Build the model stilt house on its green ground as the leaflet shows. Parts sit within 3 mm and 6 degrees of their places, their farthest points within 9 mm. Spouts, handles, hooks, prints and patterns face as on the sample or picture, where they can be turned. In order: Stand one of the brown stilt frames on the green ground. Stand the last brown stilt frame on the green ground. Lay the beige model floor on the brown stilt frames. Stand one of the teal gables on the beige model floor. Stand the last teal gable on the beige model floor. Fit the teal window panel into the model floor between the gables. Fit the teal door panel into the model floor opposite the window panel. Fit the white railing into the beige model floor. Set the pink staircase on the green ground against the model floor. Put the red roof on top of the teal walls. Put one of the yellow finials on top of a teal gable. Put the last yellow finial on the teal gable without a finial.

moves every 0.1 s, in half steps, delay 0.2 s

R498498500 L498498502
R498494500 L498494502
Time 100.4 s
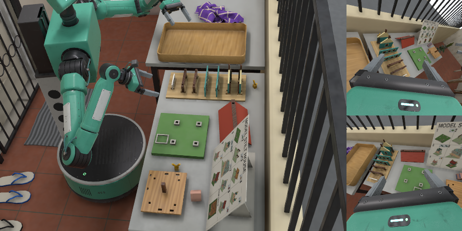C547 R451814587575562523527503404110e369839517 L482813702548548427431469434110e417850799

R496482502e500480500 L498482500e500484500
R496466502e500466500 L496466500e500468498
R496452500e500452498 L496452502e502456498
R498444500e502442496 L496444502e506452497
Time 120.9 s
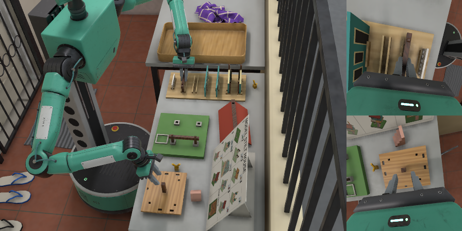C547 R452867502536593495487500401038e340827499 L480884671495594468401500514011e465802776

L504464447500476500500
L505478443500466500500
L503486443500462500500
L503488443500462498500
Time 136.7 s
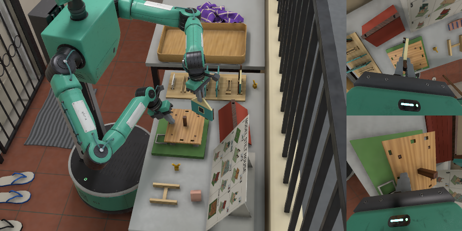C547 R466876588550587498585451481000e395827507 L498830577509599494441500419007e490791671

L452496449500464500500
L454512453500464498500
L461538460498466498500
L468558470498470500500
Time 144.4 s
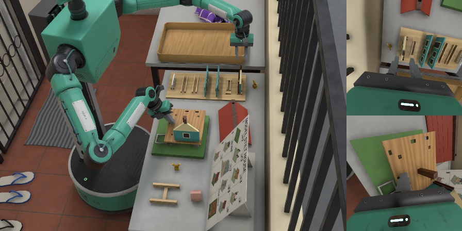C547 R466876588549587497585451482000e395827507 L554848664499599489401500514030e490797738

hold
hold
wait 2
L498498498
hold
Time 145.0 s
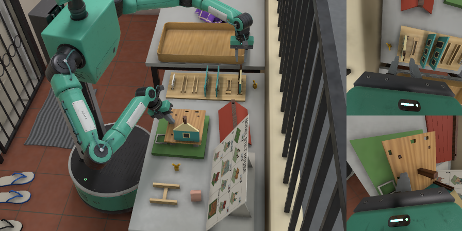C547 R466876588549587497585451482000e395827507 L554850664499599489401500513030e490798738

L498498498
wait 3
L500516498
L500534496
L499548494
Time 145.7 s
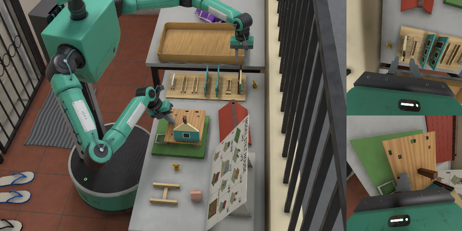C547 R466876588549587497585451482000e395827507 L554850663499599489401500514030e490799737

L499552494
L500550496
L498540496
L498530496
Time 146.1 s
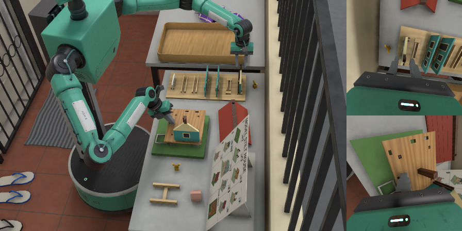C547 R466876588549587497585451481000e395827507 L554861662499599489401500514030e490803736

L498520498
L500508498
hold
hold
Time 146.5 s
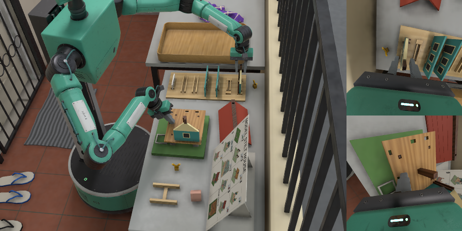C547 R466876588549587497585451481000e395827507 L554867662499599489401500513030e489805735

L498498500498500500470
hold
hold
hold
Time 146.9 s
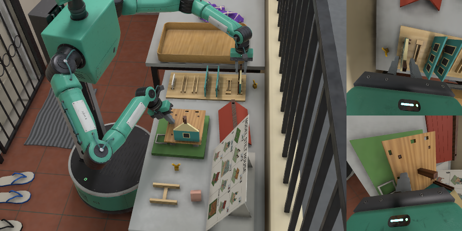C547 R466876588549587497585451481000e395827507 L554867662499599488401500513013e489806735

hold
hold
L498484500
L498466500
L498446498500496500500
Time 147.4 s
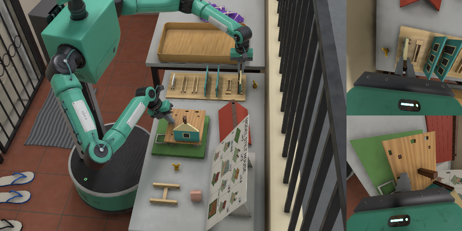C547 R466876588549587497585451481000e395827507 L554866662499599488401500514007e489805735

L493434495502492500500
L484428486500482500500
L475430477500470500500
L466440470500464500500
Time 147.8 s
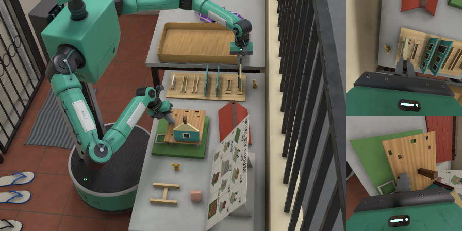C547 R466876588549587497585451481000e395827507 L552853660500599488400500506007e490800736

L459452463500464500500
L453468457500464500500
L450480454500464500500
L448486452500462502500
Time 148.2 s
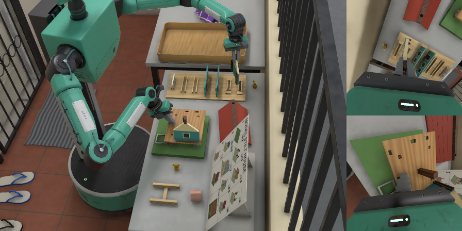C547 R466876588550587497585451481000e395827507 L544843653503599489402501479007e491797736

L448490452498462502500
L446492450500464500500
L446494452500464500500
L446492452500464500500
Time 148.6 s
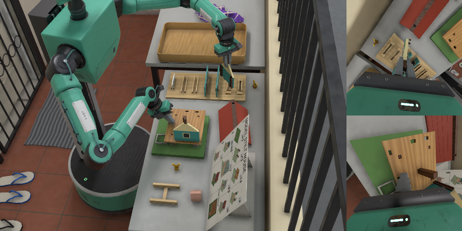C547 R466876588549587497585451481000e395827507 L532841642505599490412500453007e492797733

L446494452500464500500
L448494452500462500500
L448492452498462502500
L446492452498464502500
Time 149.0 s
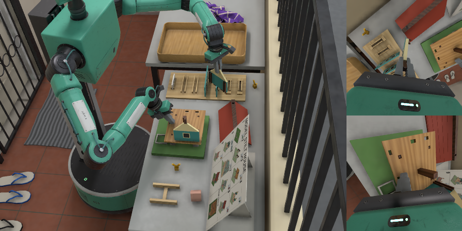C547 R466876588550587498585451481000e395827507 L521840632508599492429500430007e493798726

L446492454500464500500
L446494454500462500500
L446492452500462500500e508496447
L446494452500464500500
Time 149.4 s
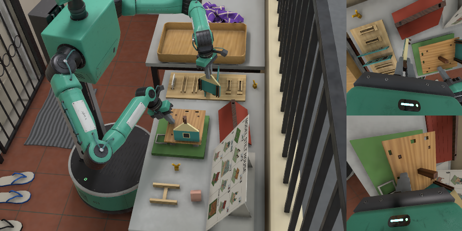C547 R466876588550587498585451481000e395827507 L509838622510599494451499413007e495799717

L446494452500464500500
L442500451500466502500
L442506451500470502500
L453520459500482500500
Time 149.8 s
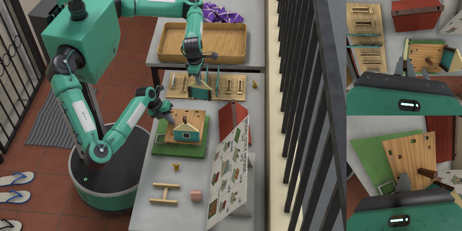C547 R466876588550587498585451481000e395827507 L497838611510599497476499403007e495799704

L468532472
L482532488498498500500
L494524499
L500512502500500500500
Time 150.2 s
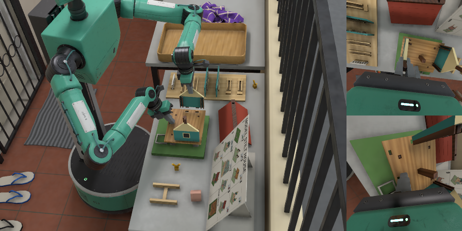C547 R466876588550587498585451481000e395828507 L489844604511599497484499401007e494803697

hold
hold
hold
hold
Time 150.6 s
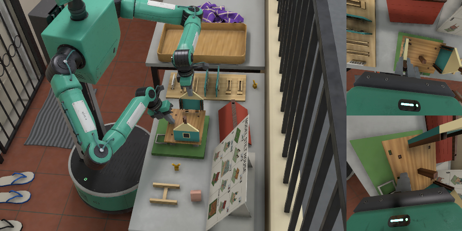C547 R466876588550587498585451481000e395827507 L489845604511599497484499401007e494804697

hold
L500500504
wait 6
L496504502
L496512502500498500500
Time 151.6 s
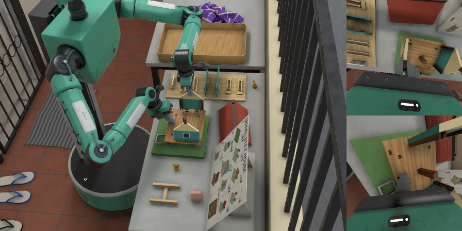C547 R466876588550587498585451481000e395827507 L489845604511599497484499401007e494804697

L496514502
L498512500
L498510500
L500510500
